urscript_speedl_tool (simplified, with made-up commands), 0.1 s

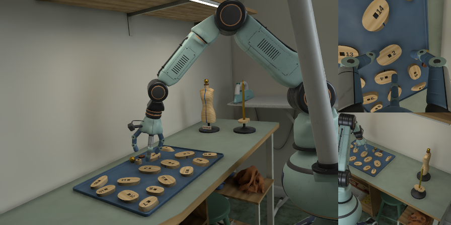R -115 335 970, -26 96 11, -12 -14 98, 77, tips 0 -46 147, 40 23 146, -40 23 147. Base. Camera 419, -2 19 98, 100 9 0

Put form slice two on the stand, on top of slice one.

speedl(in_tool([0.016, 0.011, 0.131, 0.00, 0.00, 0.00]), a=5)
rq_move(117)
set_thumb([0.000, 0.000, 0.000])
set_index([0.000, 0.000, 0.000])
set_middle([0.000, 0.000, 0.000])
set_base([0.000, 0.000, 0.00])
